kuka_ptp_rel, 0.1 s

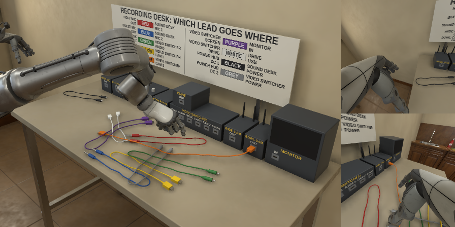R joints 106 74 -122 106 -121 68 -27, 629 -421 962, 42 7 -90, 16 -99 0, 57, tips 10 0 134, 16 99 135, 6 47 80, -11 44 71. L joints 64 118 -63 123 -100 47 -96, 501 437 1094, 27 -32 -91, -77 -64 0, 104, tips 9 10 133, 25 -112 135, 6 -113 135, -11 -113 131. Torso joints 700. Base. Camera -208 -1187 1609, 65 61 -45, 68 -73 0

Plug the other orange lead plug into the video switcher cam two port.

R: PTP_REL {A1 -0.96, A2 -0.72, A3 0.11, A4 2.89, A5 -1.91, A6 1.28, A7 3.33}
R: GRIP(44.0)
R: SET_thumb({thumb_x 0.6, thumb_y 3.5, thumb_z -3.2})
R: SET_index({index_x 0.0, index_y -3.8, index_z -3.2})
L: PTP_REL {A1 0.00, A2 -0.05, A3 0.01, A4 -0.03, A5 -0.01, A6 0.03, A7 0.00}
